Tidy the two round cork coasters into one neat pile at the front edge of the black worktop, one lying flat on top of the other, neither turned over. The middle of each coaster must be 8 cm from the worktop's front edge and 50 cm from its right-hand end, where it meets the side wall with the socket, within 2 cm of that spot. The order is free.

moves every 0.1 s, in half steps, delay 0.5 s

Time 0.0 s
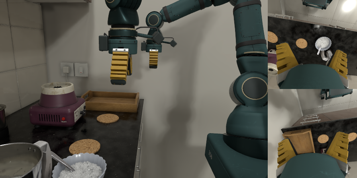C514 R522526461500600500492500400087e598452435 L494523365500600500492500400087e554453310

hold
R500496500 L500496500
R500484500e500484500 L500484500e500484500
R500468500e500468500 L500470500e500468500
R500454500e500456500 L500454500e500456500
R500446500e502456499 L502446499e502456499
R500448500e502456499 L500448500e502456499
R500456500e500458500 L500456500e500456500
R500458500e500456500 L498456501e500456500
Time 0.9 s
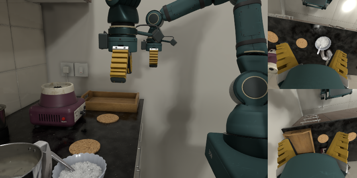C514 R522524461500600500492500400087e598451435 L494520365500600500492500400087e554453310

R500458500e500456500 L498456501e500456500
R500456500e500456500 L500456500e500456500
R500458500e500458500 L502458499e500456500
R500458500e500458500 L500458500e500456500
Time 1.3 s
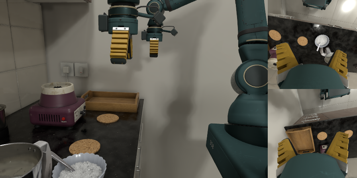C514 R522513461500600500492500400087e599442435 L494510365500600500492500400087e555444310

R500458500e500456500 L500458500e500456500
R500466500e498456501 L500466500e498458501
R500480500e496468501 L500480500e497468502
hold
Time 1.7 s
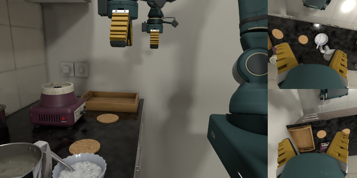C514 R522504461500600500492500400087e599433435 L494501365500600500492500400087e554435310

hold
hold
hold
hold
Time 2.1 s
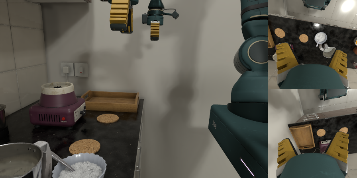C514 R522497461500600500492500400087e599424435 L494493365500600500492500400087e554426310

R487518479500498503467
R472540458499496506500
R460558438499494506500
R454566430500494507500
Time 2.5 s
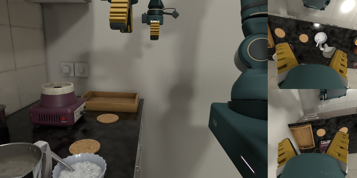C514 R522497461500600500492500400087e598422435 L494493365500600500492500400087e554424310

R453572425499492508500
R453570428500492510500
R453570428500494510500
R451568429500494510500
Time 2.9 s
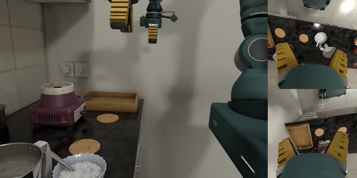C514 R519502456498600500493500400081e597422435 L494493365500600500492500400087e554424310

R449570426499492508500
R448568429499492508500
R448570429499494508500
R447570430500494510500
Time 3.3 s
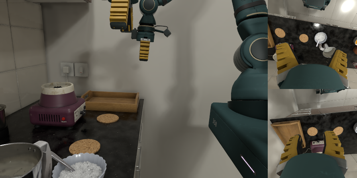C514 R509516441493600500498499400056e586424437 L494493365500600500492500400087e554424310

R443568432500492510500
R443566432500492510500
R441568432498494511500
R437568434497494510500
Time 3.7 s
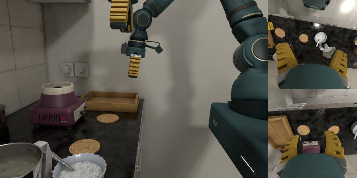C514 R498531426487599498504499400056e571428437 L494493365500600500492500400087e554424310

R437566437499492508500
R436566440500492510500
R432564441500494510500
R427562444500494510500
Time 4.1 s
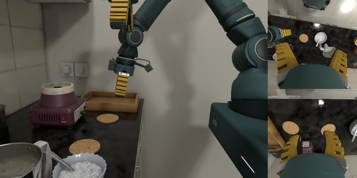C514 R487545412481598497509499400056e553434432 L494493365500600500492500400087e554424310

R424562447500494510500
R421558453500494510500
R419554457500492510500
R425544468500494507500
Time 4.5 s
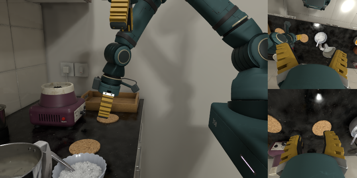C514 R474559399475597495514499401056e536444422 L494493365500600500492500400087e554424310

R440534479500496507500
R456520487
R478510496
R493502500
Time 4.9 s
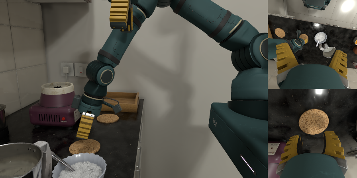C514 R458571388470595494518499402056e523457412 L494493365500600500492500400087e554424310

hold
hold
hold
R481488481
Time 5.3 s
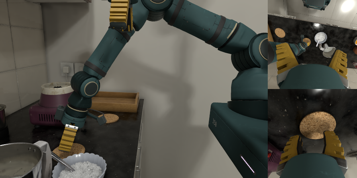C514 R447578383467594493521500402056e516468409 L494493365500600500492500400087e554424310

R460480462
R443488455
R436506463500502500500
R444514474
R462514485
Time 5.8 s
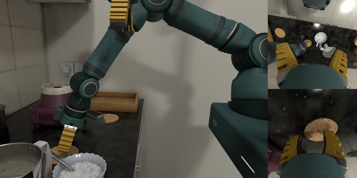C514 R447578383467594493521500402056e516469408 L494493365500600500492500400087e554424310

R480508493
hold
hold
hold
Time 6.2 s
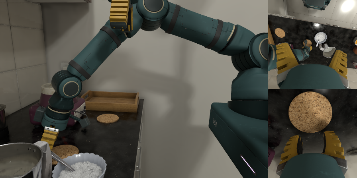C514 R435576375467594493520500402056e513476405 L494493365500600500492500400087e554424310

R500514500
R503526500
R512524503500502500500
R524510510
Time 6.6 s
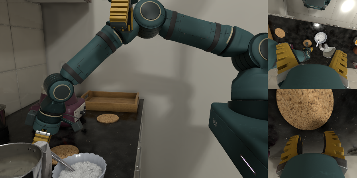C514 R432578373467594493520500402056e511482404 L494493365500600500492500400087e554424310

R541500522
R557500538
R566500546
R568500549
R571500550
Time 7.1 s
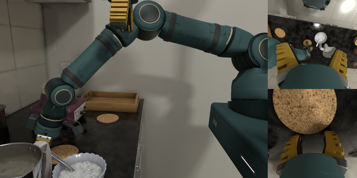C514 R433582374467594493519500402056e510484403 L494493365500600500492500400087e554424310

R571500550
R571500550
R569502551
R568502549
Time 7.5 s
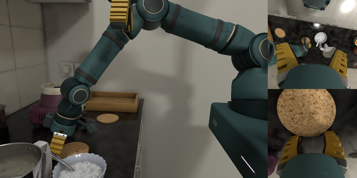C514 R443582380466594493519500402056e513474405 L494493365500600500492500400087e554424310

R571502550
R570500548
R568500549
R555500542
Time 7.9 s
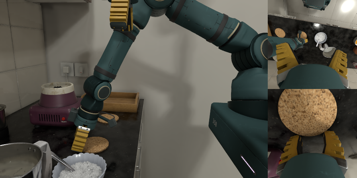C514 R457581390466594493519500402056e518465407 L494493365500600500492500400087e554424310

R540502528
R522502516
Re500500493
hold
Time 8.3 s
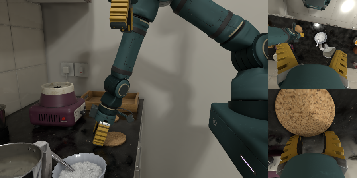C514 R472582400466594493519500402056e522458405 L494493365500600500492500400087e554424310

R499500498
hold
hold
hold
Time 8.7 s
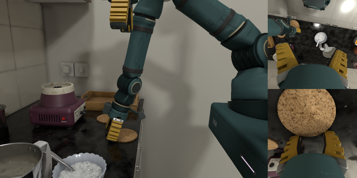C514 R481582407466594493519500402056e523456404 L494493365500600500492500400087e554424310

R494470505500500503500
R485444516499500506500
R475448550499500508500
R468476585499500508500
R463496606497502510500
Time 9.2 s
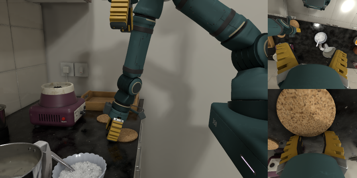C514 R481582407466594493519500402056e523456403 L494493365500600500492500400087e554424310

R463500606497502510500
R471498593499500508500
R474496583499500508500
R471500573498500507500
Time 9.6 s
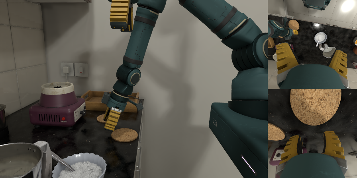C514 R477573414462592493519500402056e528450411 L494493365500600500492500400087e554424310

R456512565499502508500
R444520548499502508500e511566573
R448524520498500507500e495560544
R462520505e487540517
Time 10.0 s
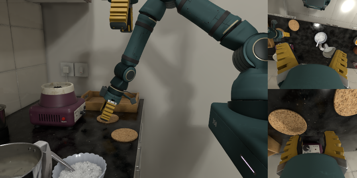C514 R470573434457590492519500402056e532454435 L494493365500600500492500400087e554424310

R479512495500500503500e485518496
Re492504493
hold
hold
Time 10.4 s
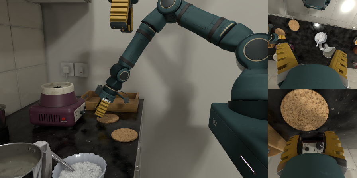C514 R461576445452588492518500402056e537465454 L494493365500600500492500400087e554424310

R499512498
R502524499
R509524499
R518512501
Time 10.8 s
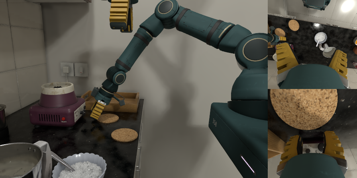C514 R457578445451587491518500402056e535471457 L494493365500600500492500400087e554424310

R536504498
R550500498e478456429
R562500494e483460433
R570500494e492466449
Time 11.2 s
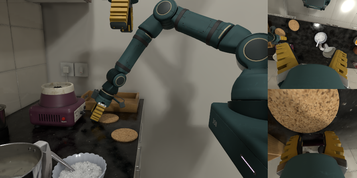C514 R458581445451587491518500402056e533471455 L494493365500600500492500400087e554424310

R575500495e499470461
R575500495
R576502492500500500500
R573502491
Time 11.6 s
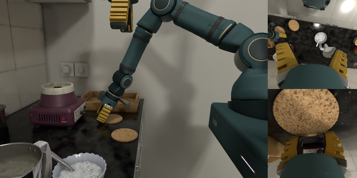C514 R465581445451587491518500402056e530466445 L494493365500600500492500400087e554424310

R557500493
R541500495
R520500497
hold
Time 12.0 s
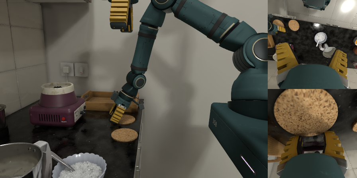C514 R481581444451587491518500402056e529459436 L494493365500600500492500400087e554424310

R500502500
hold
R500498500498502501500
R498484501491506504500
